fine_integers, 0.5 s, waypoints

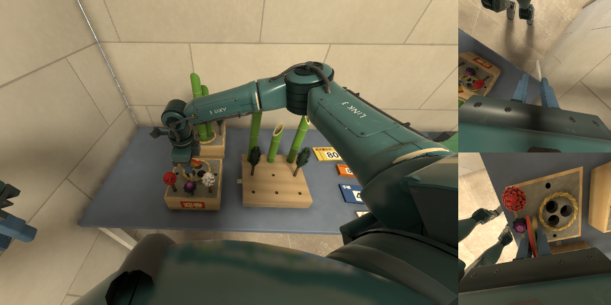R 487 -41 192, 1 2 -100, 92 -40 0, 11. L 320 259 345, 0 0 -100, 1 100 0, 24. Base. Head -22 46. Camera 104 -30 637, 64 -26 -72, -38 -93 0
48707,-4087,19180,-26211,-17160,-272,1103,31974,25931,34490,-139,-31395,76,2427,0,0,0,-3848,8014

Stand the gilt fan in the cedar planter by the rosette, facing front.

48680,-3967,18054,-26206,-17151,-174,867,31974,25946,34487,-139,-31395,79,2427,2,7,0,-3845,8014
